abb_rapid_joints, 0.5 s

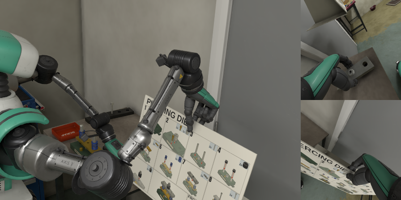R joints 112 75 -63 90 87 -106 12, 443 -439 403, -18 -1 -98, 98 2 -18, 0, tips 16 39 124, 25 50 126, 7 51 124, -10 43 56, -22 42 51. L joints 99 28 -117 102 85 -26 2, 434 -54 16, 1 -3 -100, -27 96 -3, 38, tips 15 -21 125, 24 -74 125, 6 -74 125, -10 -41 60, -21 -41 54. Torso joints 257. Base. Camera -213 -1112 907, 55 73 -42, 81 -58 4
T_ROB_R: MoveAbsJ [111.8,75.4,-63.5,89.7,87.2,-105.8,12.0], vmax, fine, tool0;
T_ROB_R: g_MoveTo 0.0;
T_ROB_R: Set_thumb [16.2,39.0,124.0];
T_ROB_R: Set_index [24.8,50.1,125.6];
T_ROB_R: Set_middle [7.3,51.5,124.5];
T_ROB_R: Set_ring [-10.2,42.8,56.1];
T_ROB_R: Set_little [-21.9,41.8,50.7];
T_ROB_L: MoveAbsJ [98.5,27.6,-117.0,102.2,85.0,-25.6,1.5], vmax, fine, tool0;
T_ROB_L: g_MoveTo 37.8;
T_ROB_L: Set_thumb [15.4,-20.9,124.5];
T_ROB_L: Set_index [23.5,-73.7,125.2];
T_ROB_L: Set_middle [6.0,-73.5,125.4];
T_ROB_L: Set_ring [-9.7,-40.7,59.6];
T_ROB_L: Set_little [-21.2,-40.7,54.0];
Set_torso [257.3];
Set_base [0.0,0.0,0.0];

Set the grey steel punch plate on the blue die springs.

T_ROB_R: MoveAbsJ [112.0,75.4,-63.3,89.8,87.3,-106.1,12.1], vmax, fine, tool0;
T_ROB_R: Set_thumb [24.8,75.1,104.0];
T_ROB_R: Set_index [16.9,29.1,114.6];
T_ROB_R: Set_middle [4.5,37.3,115.8];
T_ROB_R: Set_ring [-10.6,42.3,55.9];
T_ROB_R: Set_little [-21.3,41.0,51.4];
T_ROB_L: MoveAbsJ [102.6,29.2,-115.8,106.6,80.1,-28.7,12.8], vmax, fine, tool0;
T_ROB_L: g_MoveTo 23.3;
T_ROB_L: Set_thumb [18.4,-55.8,112.4];
T_ROB_L: Set_index [21.7,-55.1,120.3];
T_ROB_L: Set_middle [5.5,-55.0,119.2];
T_ROB_L: Set_ring [-10.6,-42.6,55.6];
T_ROB_L: Set_little [-21.3,-41.7,51.5];
Set_base [0.1,0.1,0.0];
